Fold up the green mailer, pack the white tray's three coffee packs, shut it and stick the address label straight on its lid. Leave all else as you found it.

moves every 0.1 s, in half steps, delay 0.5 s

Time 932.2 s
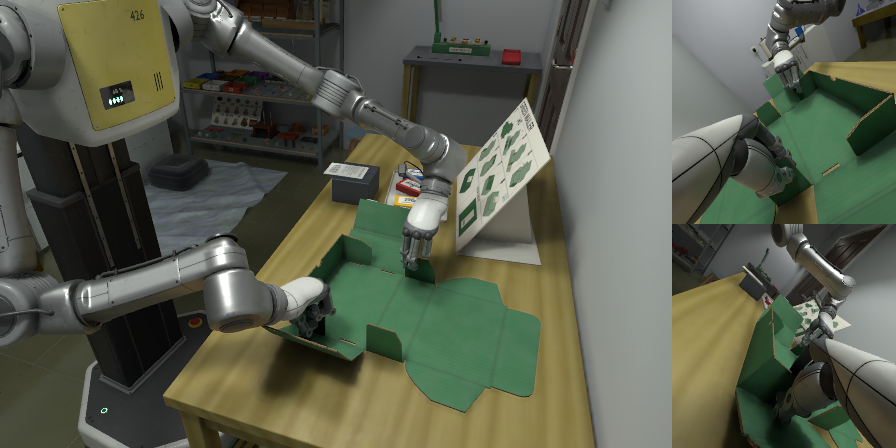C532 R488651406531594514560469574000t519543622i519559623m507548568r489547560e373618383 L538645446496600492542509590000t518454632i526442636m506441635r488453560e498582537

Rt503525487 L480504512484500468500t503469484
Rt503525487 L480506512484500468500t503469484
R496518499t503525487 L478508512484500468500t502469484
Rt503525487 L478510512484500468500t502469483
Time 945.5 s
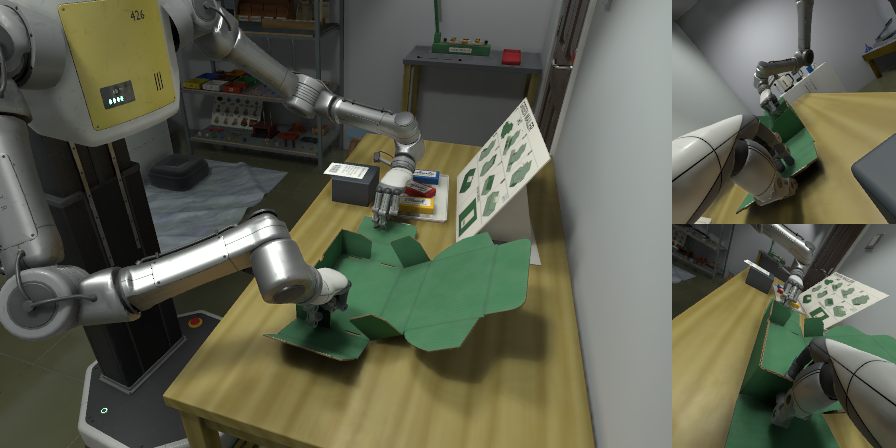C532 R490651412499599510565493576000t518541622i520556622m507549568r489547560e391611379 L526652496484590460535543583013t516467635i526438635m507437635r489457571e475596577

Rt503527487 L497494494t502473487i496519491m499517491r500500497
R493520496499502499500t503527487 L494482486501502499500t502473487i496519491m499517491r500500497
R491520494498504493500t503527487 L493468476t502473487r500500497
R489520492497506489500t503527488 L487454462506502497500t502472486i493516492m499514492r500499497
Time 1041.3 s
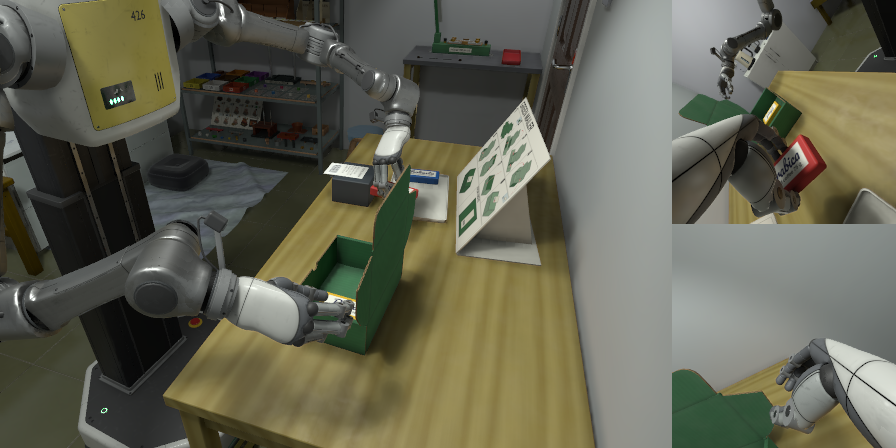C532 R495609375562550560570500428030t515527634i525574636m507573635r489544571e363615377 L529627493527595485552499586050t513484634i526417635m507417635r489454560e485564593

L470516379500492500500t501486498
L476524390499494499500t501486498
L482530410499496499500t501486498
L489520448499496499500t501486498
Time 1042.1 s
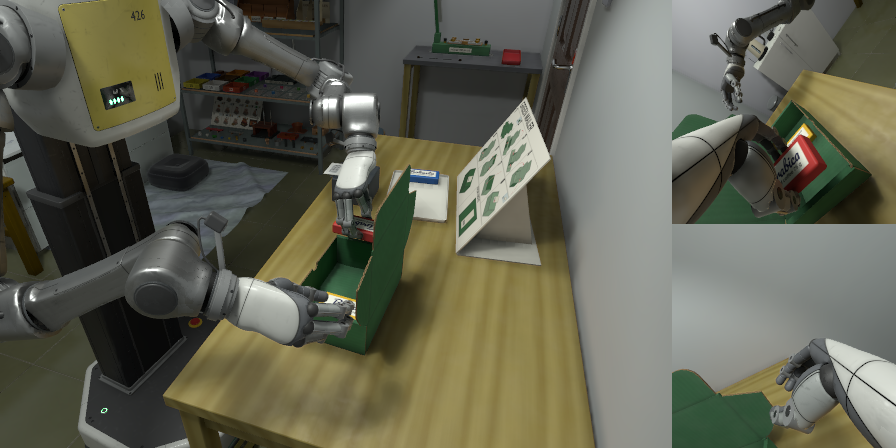C532 R495610374562550560570500428030t515527634i525574636m507573635r489544571e363615377 L509626445528595488541500591050t513483634i526417635m507417635r488454560e493585556

Lt501486498
L500498503t501486498
Lt501486498
L500498503t501486498i499507499
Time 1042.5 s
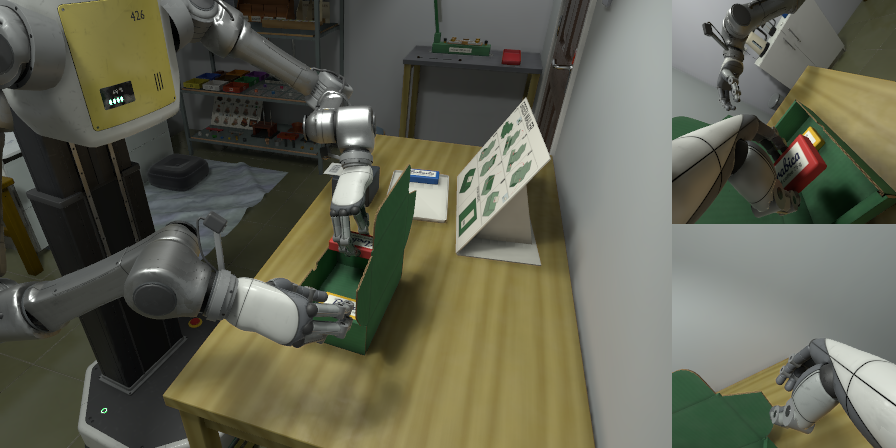C532 R495609374562550560570500428030t515527634i525574636m507573635r489544571e363615377 L508628440529595488540500592050t513483634i526417635m507417635r488454560e493587554

Lt501486498
Lt501486498
Lt501486498
L497520497t501486498
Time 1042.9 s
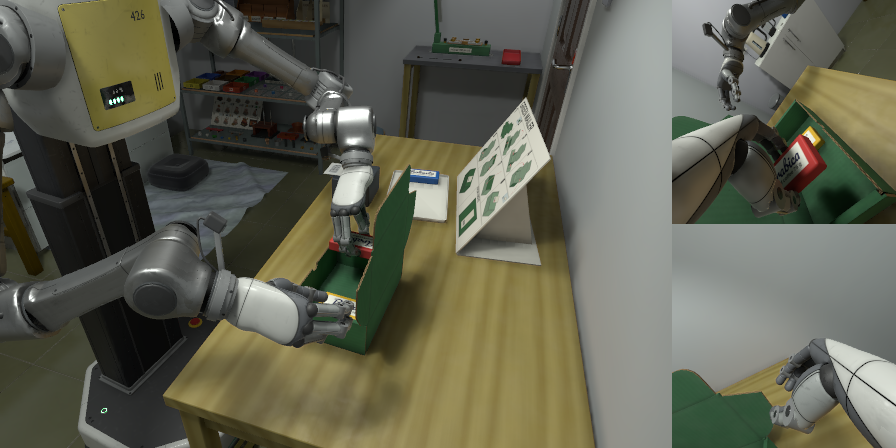C532 R495610374562550560570500428030t515527634i525574636m507573635r489544571e363615377 L508628440529595488540500592050t513483634i526417635m507417635r488454560e493586555

L497560492t501486498
L498586490500498500500t501486498
L504594496t501486498
L506580497t501486498
L503556500t501486498
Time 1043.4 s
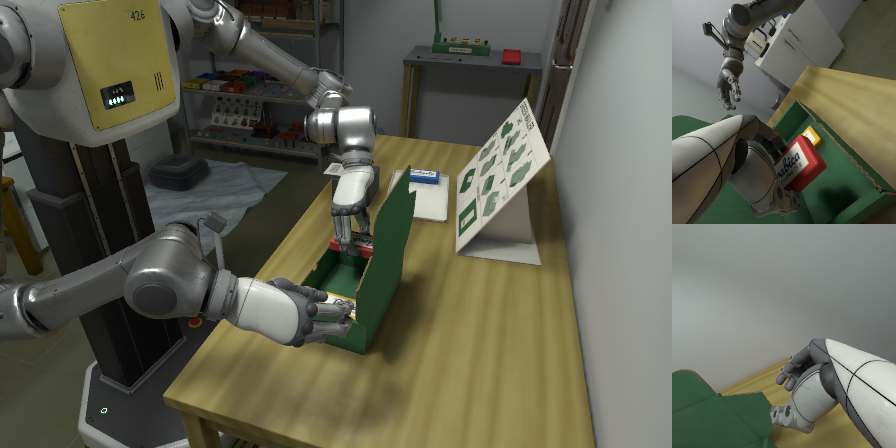C532 R495609374562550560570500428030t515527634i525574636m507573635r489544571e363615377 L509628440529595488540500592050t513483634i526417635m507417635r488454560e492587554

L501530501t501486498
L499510501t501486498
Lt501486498
Lt501486498
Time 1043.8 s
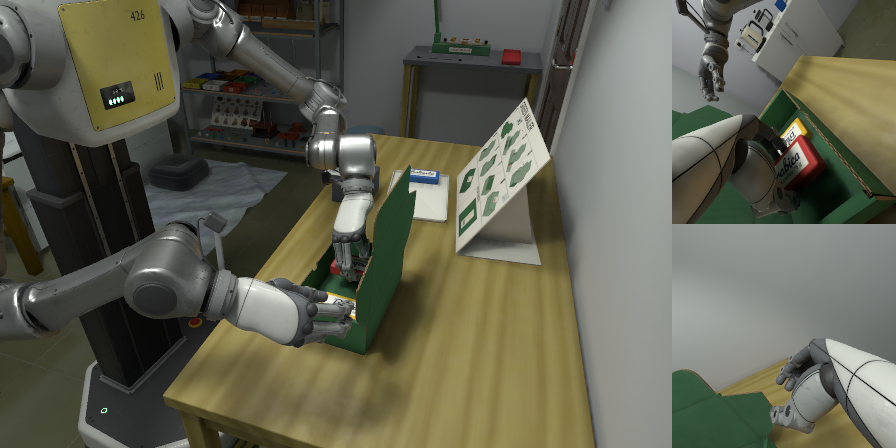C532 R495610374562550560570500428030t515527634i525574636m507573635r489544571e363615377 L509647439528595488539499592050t513483634i526417635m507417635r488454560e487595551

Lt501486498
Lt501486498
Lt500486498
Lt500486498
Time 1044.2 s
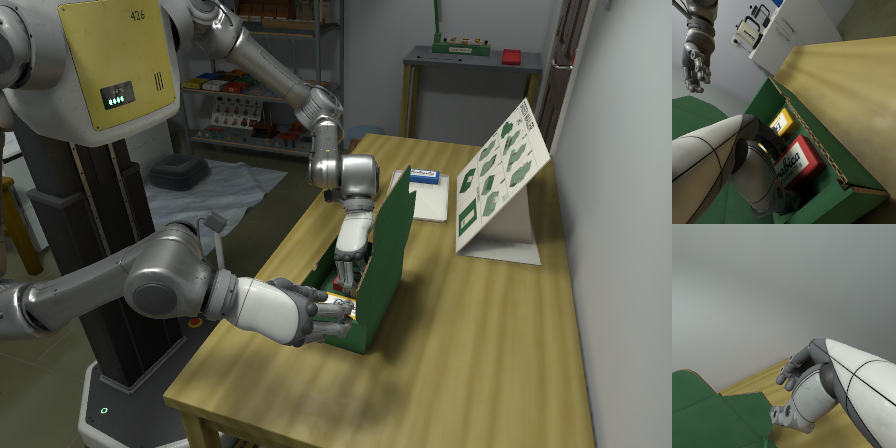C532 R495609374562550560570500428030t515527634i525574636m507573635r489544571e363615377 L510653438529595488539500592050t513484634i526418635m507417635r488454560e486596551

Lt500486498m500506499
Lt500486498
Lt500486498
Lt500486498
Lt500490499i500505499m500505499
Lt500497500i500502500m500502500
Lt500501500i500499500m500499500
hold
Li500499500m500499500
Lt500501500i500499500m500499500
Lt500503500i500497500m500497500
Lt499506500i500493500m500493500r500501503
Lt499504500r500501506
Lt500501500
L496490501r501501506
L496452501r501501505
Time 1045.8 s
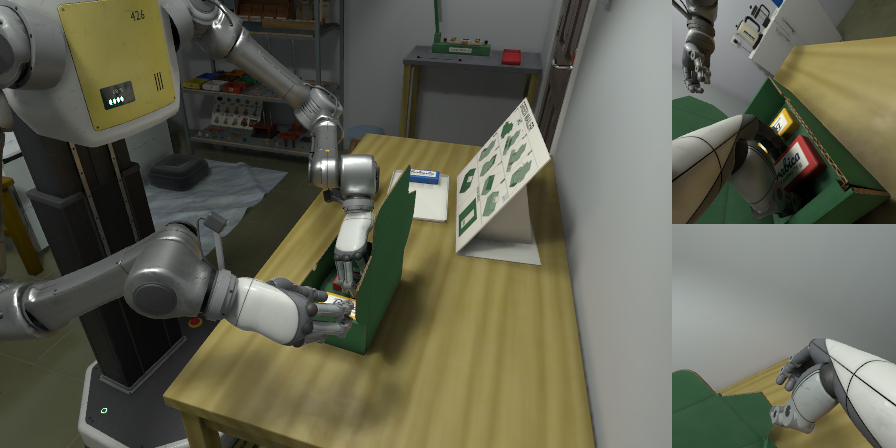C532 R495609374562550560570500428030t515527634i525574636m507573635r489544571e363615377 L510653438529595488539500592056t512487634i526415635m507415635r488454560e486596551

L497410506r500501504
L503398520
L512410539r500501501
L528444575499498501500
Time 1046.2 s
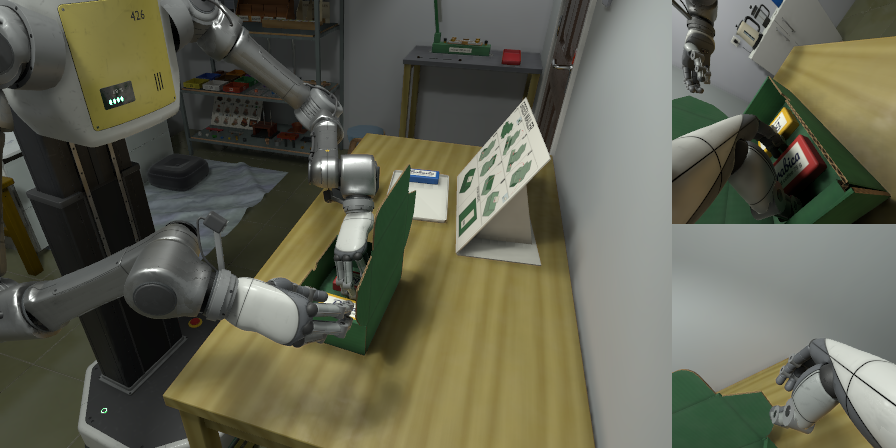C532 R495609374562550560570500428030t515527634i525574636m507573635r489544571e363615377 L509652438529595488539500592065t512490634i526409635m507409635r489455567e486596551

L543478605499496501500
L550498621501496501500
L550502621501496501500
L550502618500496500500e479454585
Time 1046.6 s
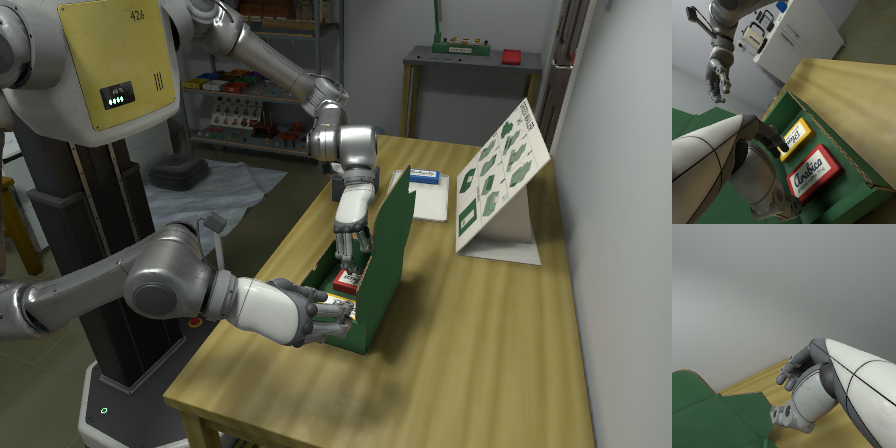C532 R495609374562550560570500429030t515527634i525574636m507573635r489544571e363615377 L510633443529595488539500592065t512490634i526409635m507409635r489456571e491587557

L547504618500496500500e474454578
L546506619501496501500
L546506619503496500500
L546506619501496499500
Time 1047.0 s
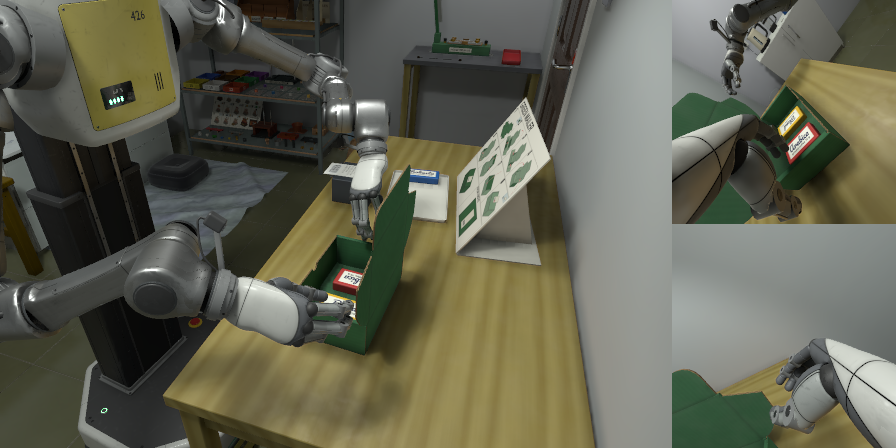C532 R495609375562550560570500429030t515527634i525574636m507573635r489544571e363615377 L521631467529595488537500593065t512490634i526409635m507409635r489457571e489577578

L547506618500496500500
L549508617501496501500
L548508614503496500500
L550506615501496499500
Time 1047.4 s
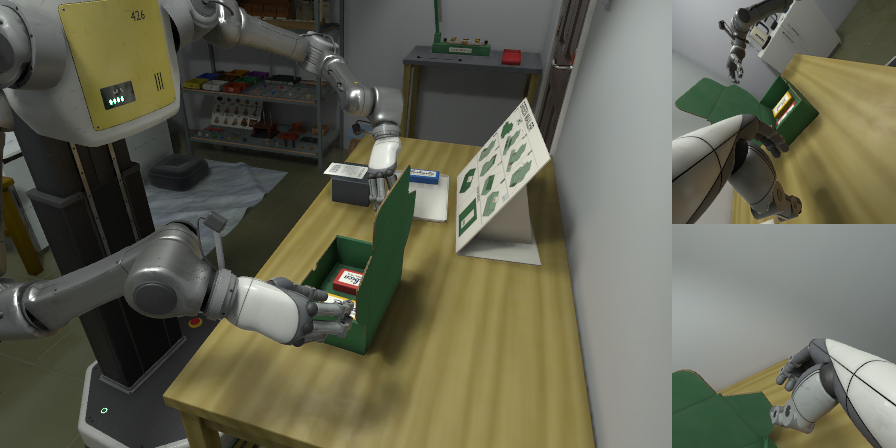C532 R495609374562550560570500429030t515527634i525574636m507573635r489544571e363615377 L531632493529595489534500594065t512490634i526409635m507409635r489457571e483566594

L550506615501496499500
L550508615501494501500
L550512615
L550512612503496500500
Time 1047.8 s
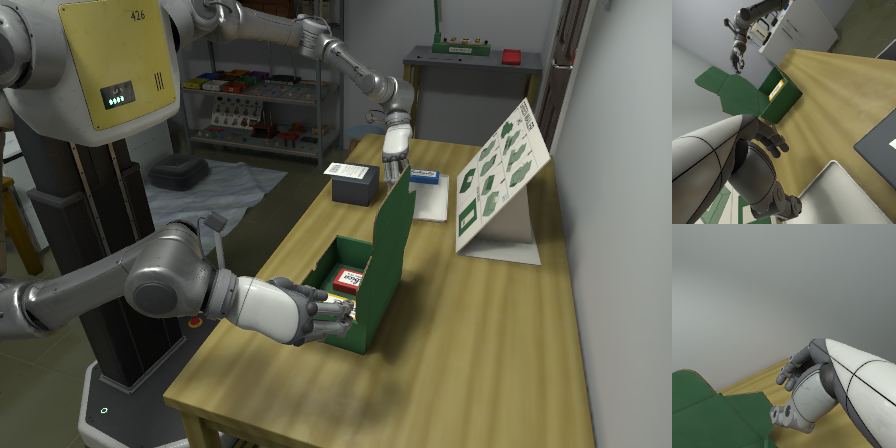C532 R495609375562550560570500428030t515527634i525574636m507573635r489544571e363615377 L543634519529595490531500595065t512490634i526409635m507409635r489457571e478557604

L547514607501496499500e511512486
L540516594501496499500
L531516574503496500500
L516510541
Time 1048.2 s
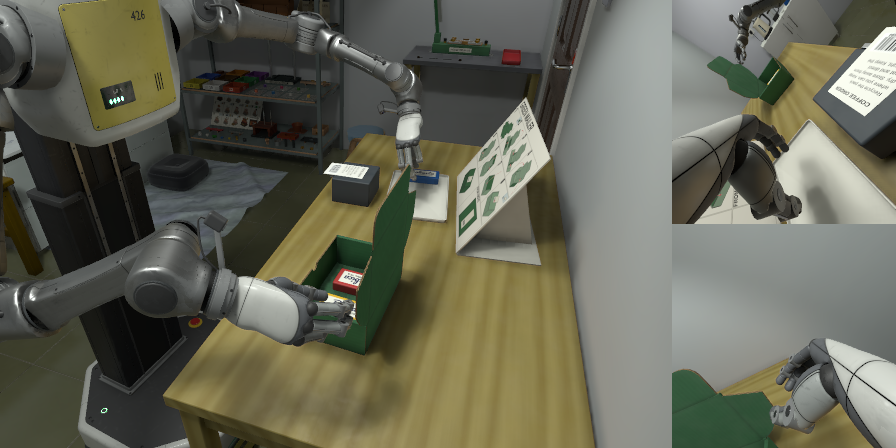C532 R495609375562550560570500428030t515527634i525574636m507573635r489544571e363615377 L554636545529595490528501596065t512490634i526409635m507409635r489457571e475557606

hold
L499498499
hold
hold
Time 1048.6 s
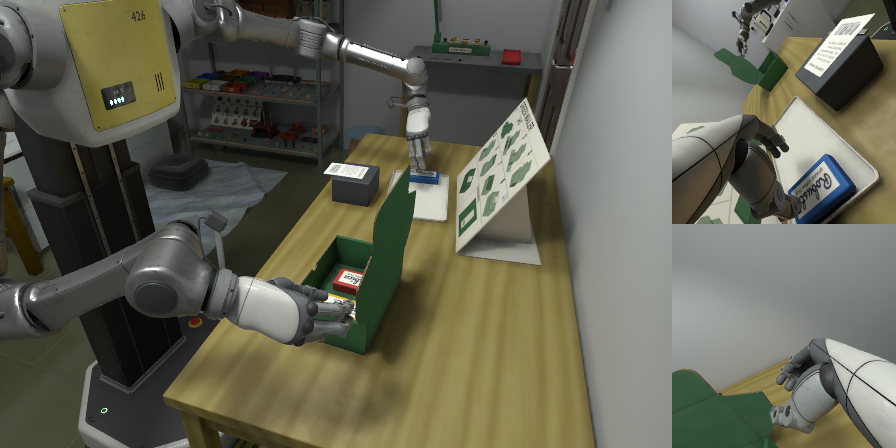C532 R495609375562550560570500428030t515527634i525574636m507573635r489544571e363615377 L564640566530595491525501597065t512490634i526409635m507409635r489457571e478561603

hold
hold
L497496497
hold
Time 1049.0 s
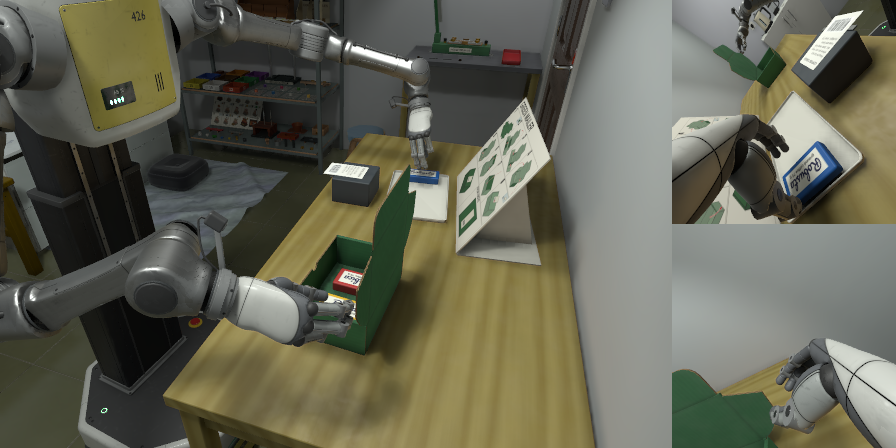C532 R495609375562550560570500428030t515527634i525574636m507573635r489544571e363615377 L564641568530595492525500597065t512490634i526409635m507409635r489457571e478561602

L499496499
L499496499
hold
hold
L496526499
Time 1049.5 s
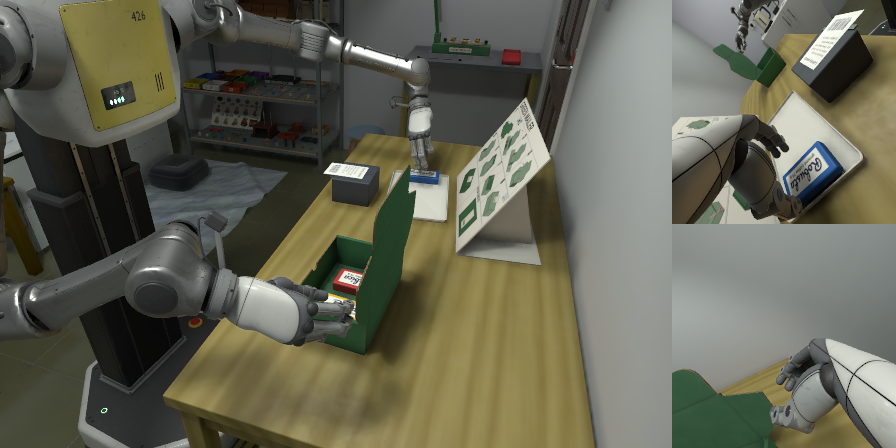C532 R495609375562550560570500428030t515527634i525574636m507573635r489544571e363615377 L564641568530595492525500597065t512490634i526409635m507409635r489457571e478561602

L494552500
L496556499
L499542499
L496520499
L496504499
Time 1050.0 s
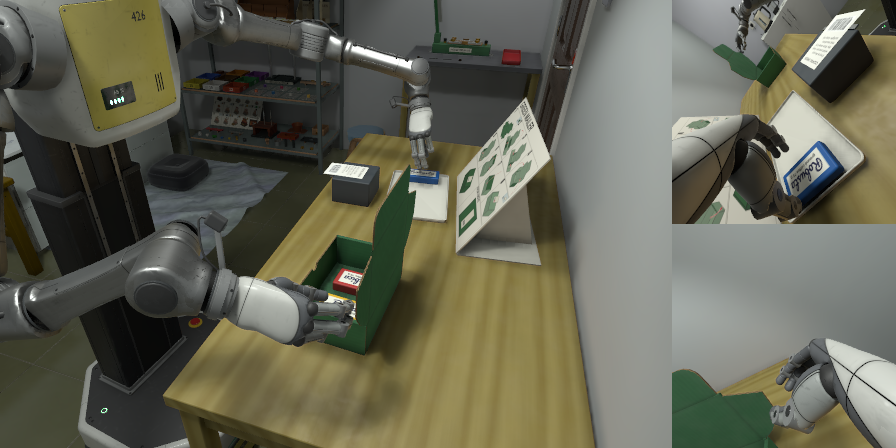C532 R495609375562550560570500428030t515527634i525574636m507573635r489544571e363615377 L565641568530595492525500597065t512490634i526409635m507409635r489457571e479563601

hold
hold
Lt500498500i500502500m500502500
Lt501495500i500505500m500505500
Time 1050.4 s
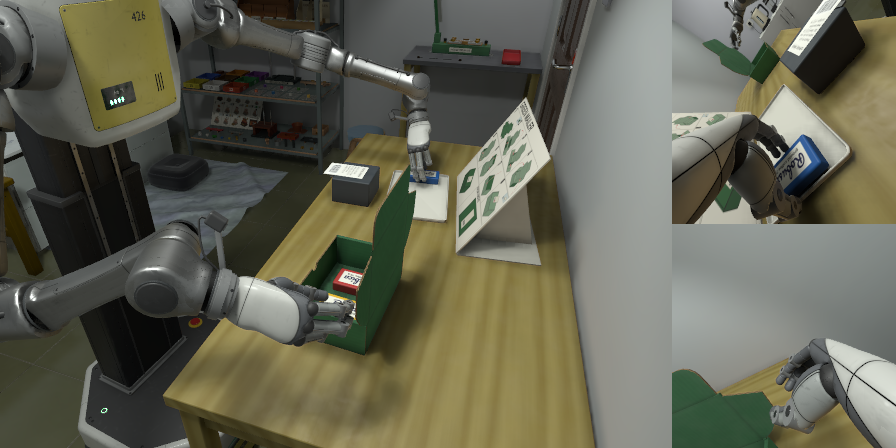C532 R495609375562550560570500428030t515527634i525574636m507573635r489544571e363615377 L564653568530595492525500597065t512490634i526409635m507409635r489457571e480569597

Lm500505500
Lt501496500i500505500m500505500
Lt500501500i500505500m500505500
Li500505500m500505500
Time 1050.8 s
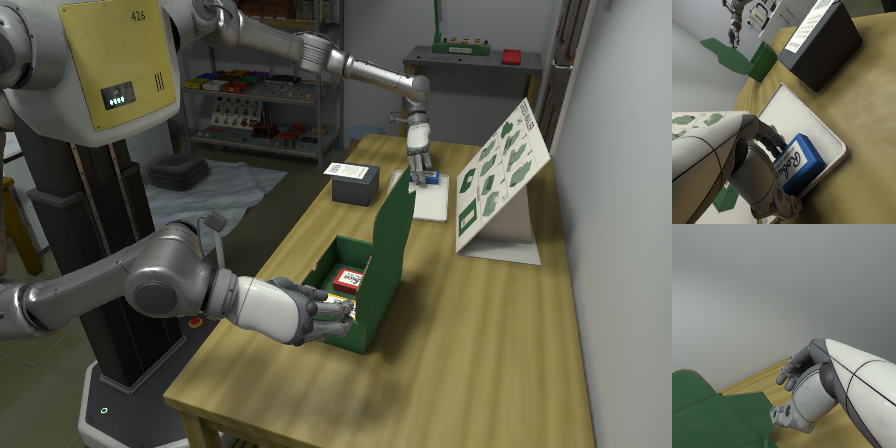C532 R495609375562550560570500428030t515527634i525574636m507573635r489544571e363615377 L564653568530595492525500597064t512489634i526409635m507409635r489457571e480569597

Li500505500m500505500
Li500505500m500502500
Li500505500m500500499
Li500505500
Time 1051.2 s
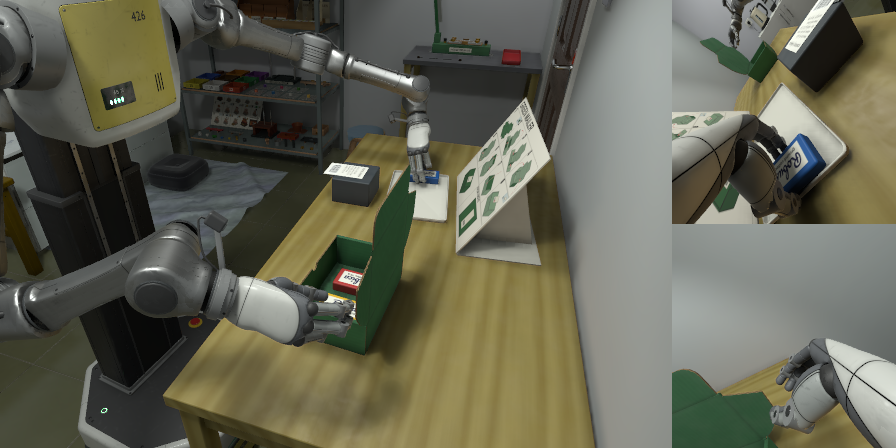C532 R495609375562550560570500428030t515527634i525574636m507573635r489544571e363615377 L564653568530595492525500597055t513486634i526414635m507415636r489457571e480569597

Lt500496500i500501500m500502500
Lt501491499i499503499m500505499r500500499
Lt501486499i499505499m500506499r500500497
Lt501485499i499507499m500506499r500500497
L497492497t501485499i500508499m500507499r500500497
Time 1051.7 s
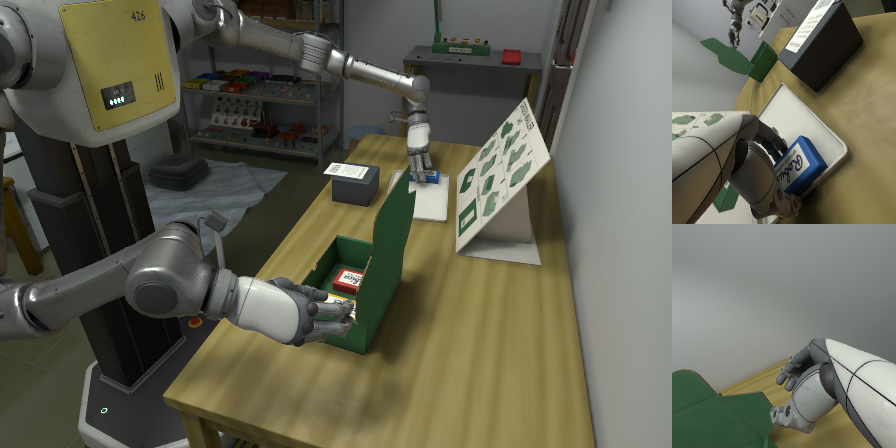C532 R495609375562550560570500428030t515527634i525574636m507573635r489544571e363615377 L564653568530595492525500597053t512489634i526419636m507418635r489457571e480569597

L497466497t501486499r500500497
L494438489t501486499m500508498r500500497e495460526
L479436455t501486498i499507499r500499497e485454533
L463450417500498500500t501486498m499507498r500499497e481462531
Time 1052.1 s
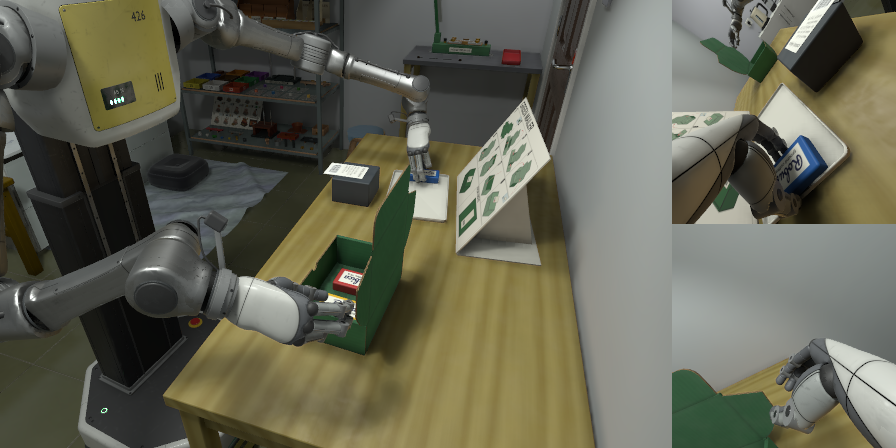C532 R495609375562550560570500428030t515527634i525574636m507573635r489544571e363615377 L564653568530595492525500597050t513486634i525420635m507420635r489457568e480569597

L453476393500494500500t501485498r500499497e489478520
L449496381499492499500t501486499e494492509
L446504375497490500500t501486499r500499498
L443504378497486500500t501486499
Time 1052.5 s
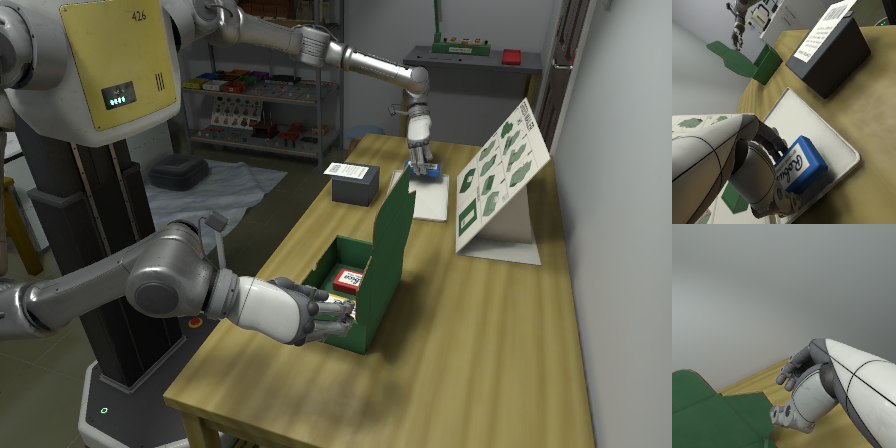C532 R495609375562550560570500429030t515527634i525574636m507573635r489544571e363615377 L563643563530595493525500597050t513486634i526420635m507420635r489456565e477562602

L441498379499484499500t501485499r500498499
L439488379499480499500t500485499
L436474379499476499500t500485498
L436462382499474499500t500486498e493574473
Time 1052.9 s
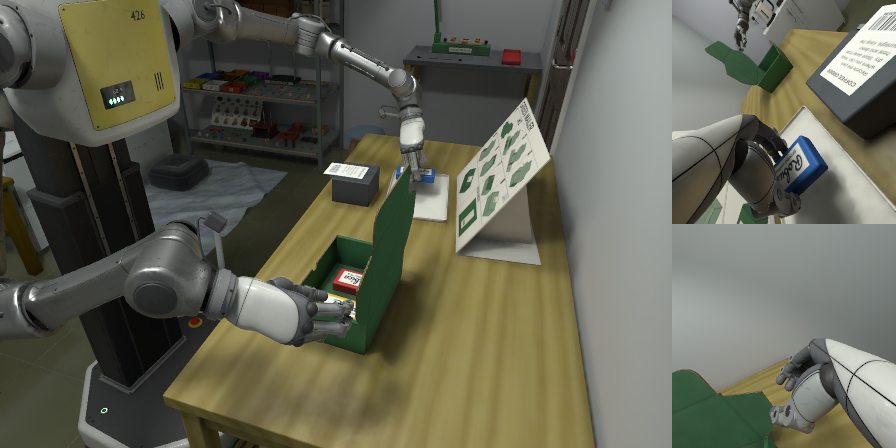C532 R495609375562550560570500428030t515527634i525574636m507573635r489544571e363615377 L552641538530595495519499598050t513486634i526420636m507420635r489455561e475558606

L437456386497470500500t500486498e491596458
L442454388499466499500t500486498
L444458385499462499500t500486499
L449462381499458499500t500486499
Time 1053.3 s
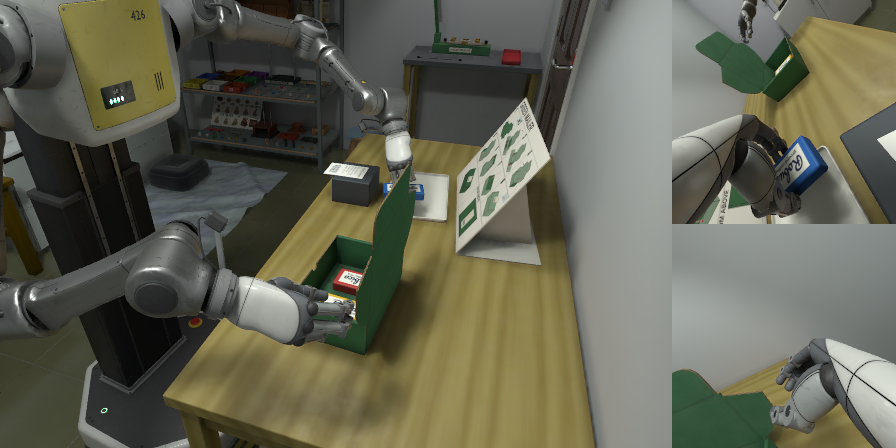C532 R495609375562550560570500428030t515527634i525574636m507573635r489544571e363615377 L539639513531595500504499600050t513486634i526420636m507420635r489453560e476562603

L449472378499454499500t500486499
L449482375501452499500t500485498
L450488374501448499500t500485498
L453492373501444499500t500485498
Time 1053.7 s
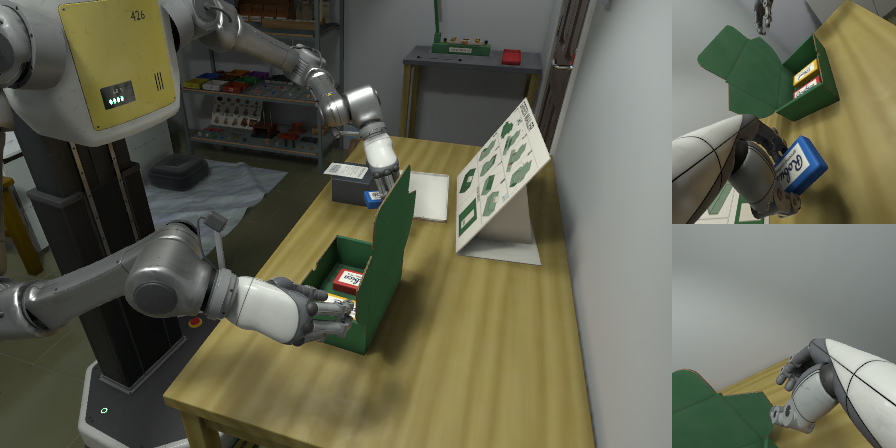C532 R495609375562550560570500428030t515527634i525574636m507573635r489544571e363615377 L526630488530595507479500598050t513486634i526420636m507420635r489453560e475584590

L453498373501442499500t500486498
L453504376501440499500t500486499
L459510390501444499500t500486499e466504334
L466514411501452499500t500486499e468492369
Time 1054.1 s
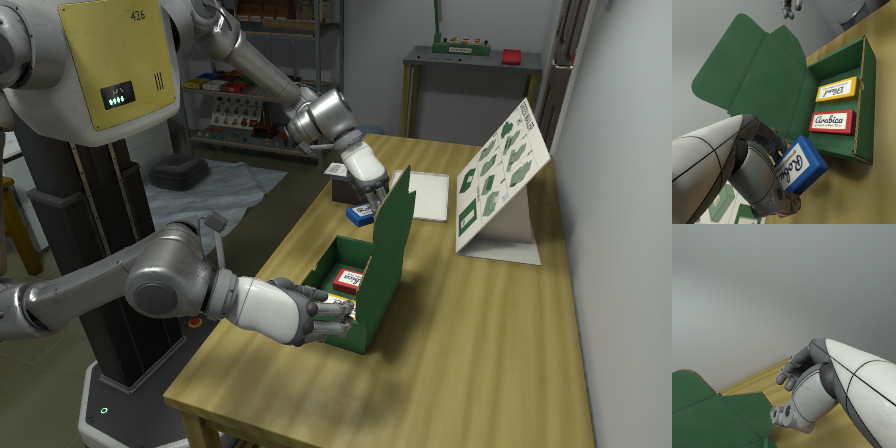C532 R495609374562550560570500428030t515527634i525574636m507573635r489544571e363615377 L516625461525595517444500583050t513486634i526420636m507420635r489453560e477604556

L481510451501472499500t500485498
L494504486t500485498
Lt500485498
L500500506t499486498m500507498
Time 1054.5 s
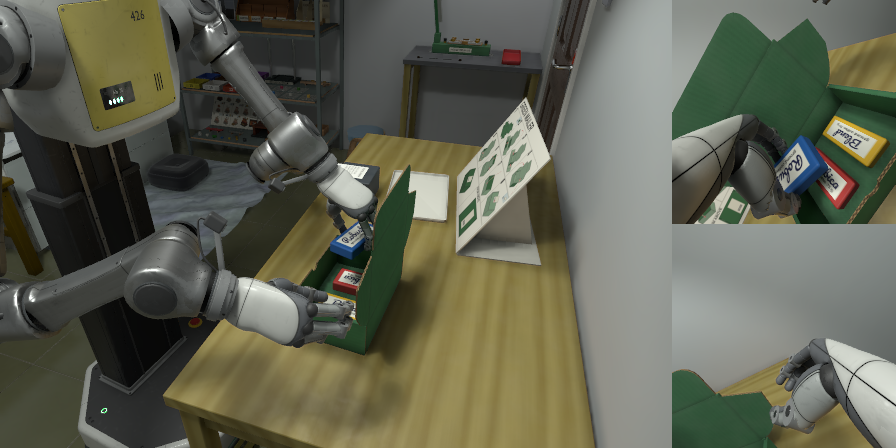C532 R495610374562550560570500428030t515527634i525574636m507573635r489544571e363615377 L506626435515595527414500551050t513486634i526420636m507420635r489453560e471610517

Lt499486498
Lt499486498
L500500503t499486499
L500500506t499485499
